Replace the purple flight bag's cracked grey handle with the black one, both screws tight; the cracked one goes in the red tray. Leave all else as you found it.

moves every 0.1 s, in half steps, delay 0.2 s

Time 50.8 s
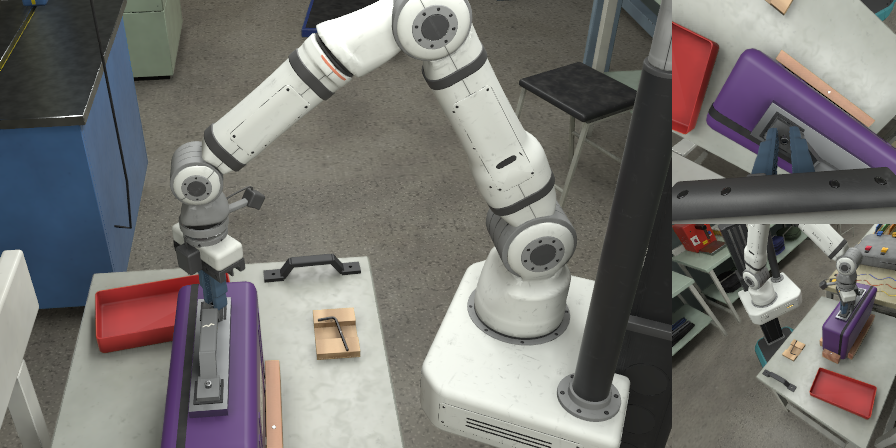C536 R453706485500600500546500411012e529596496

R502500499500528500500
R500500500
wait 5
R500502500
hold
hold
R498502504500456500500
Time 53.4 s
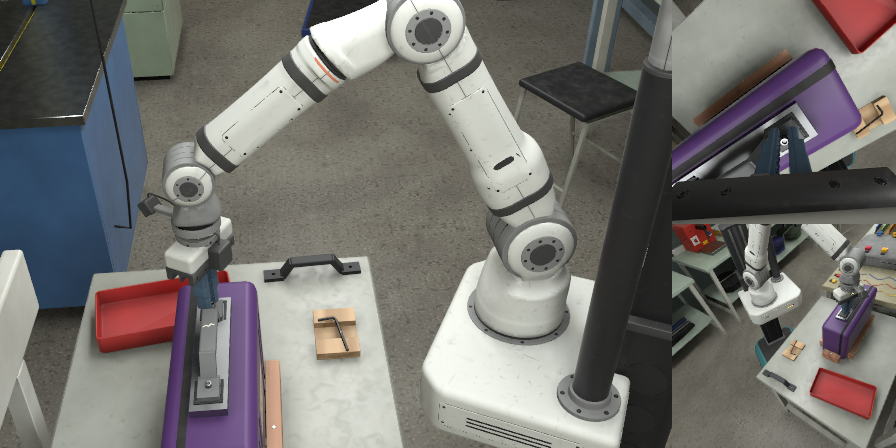C536 R450706485500600501524499597012e527597495

R501500502500540500500
R504500505500588500500
R505500506500612500500
R504500505500614500500
R504500505500614500500
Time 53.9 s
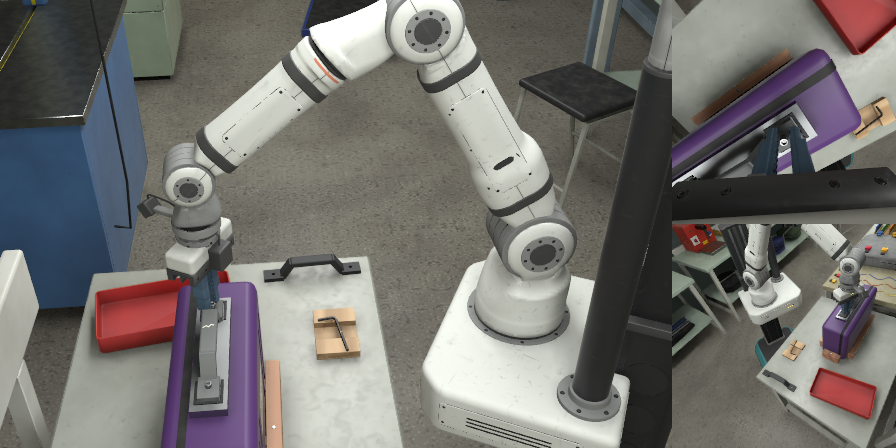C536 R450706485500600500566500575013e527597495

R505500504500616500500
R507498502500616500500
R507498500502614499500
R507500500502614499500
R506500498502614499500
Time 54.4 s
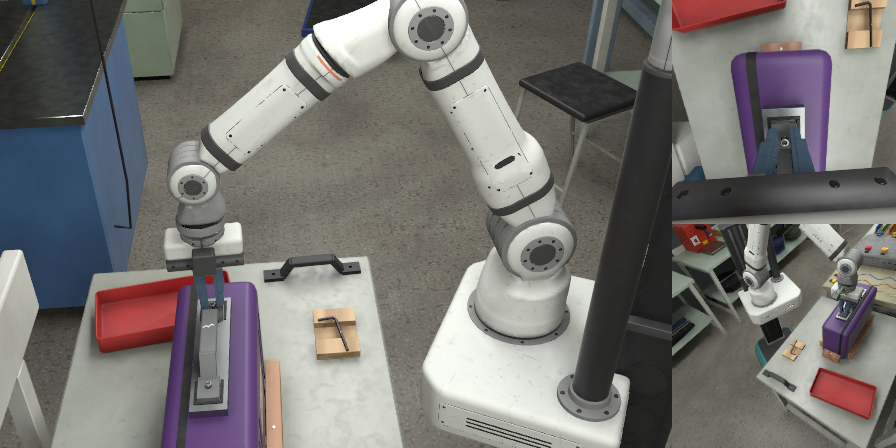C536 R451706486500600500600500493013e528596496

R505500496501616502500
R505498496501616502500
R505500494500614500500
R504500495500606500487
R502500496500570500500
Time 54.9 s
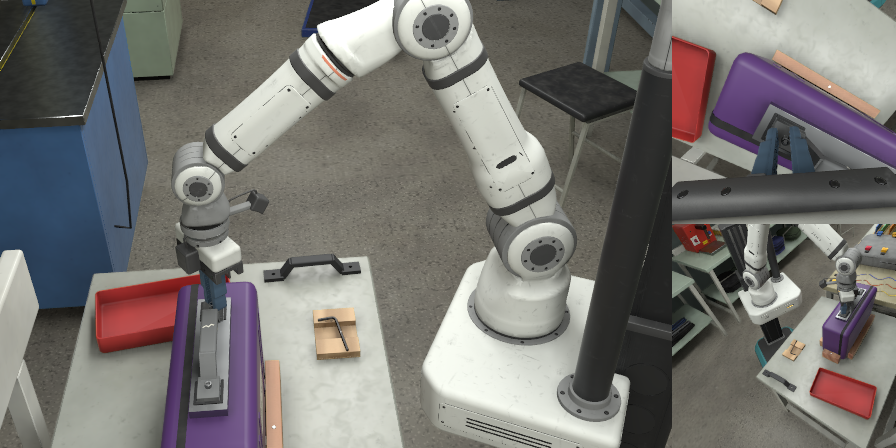C536 R453706485500600500537500407013e529596496

hold
hold
R500498500499492498500
R500498503499456498500
R498498504500414500500
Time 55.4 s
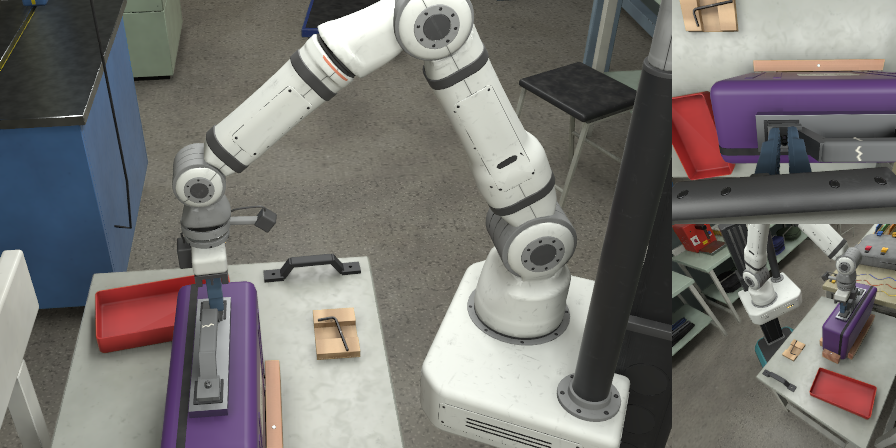C536 R453706485500600500519500402008e529596495

R496498505500390500500
R496498505500386500500
R495498504498386501500
R494498502498384501500
R494498502498384501500
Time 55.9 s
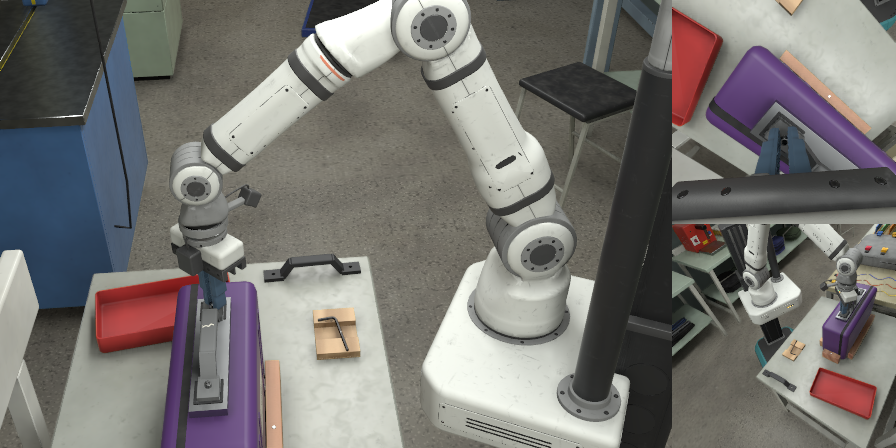C536 R452706486500600500588500453008e528596496

R493500500500386500500
R494500499500386500500
R493500498498384501500
R495500496498384501500
R496500495500386500500
